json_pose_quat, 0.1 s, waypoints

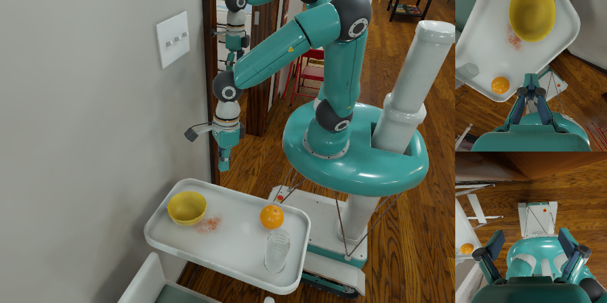R 433 75 997, 0 0 -100, 0 -100 0, 96. L 317 474 893, 3 7 -100, 66 -75 -3, 0. Camera 94 1013 1415, 28 -72 -63, -93 -37 0
{"right": {"position": [0.433, 0.075, 0.997], "rotation": [0.000, 1.000, 0.000, -0.001], "gripper": 0.096}, "left": {"position": [0.317, 0.474, 0.893], "rotation": [0.027, -0.934, -0.355, -0.025], "gripper": 0.000}}

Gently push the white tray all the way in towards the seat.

{"right": {"position": [0.432, 0.075, 0.997]}, "left": {"position": [0.298, 0.467, 0.853], "rotation": [0.036, -0.867, -0.496, -0.036]}}
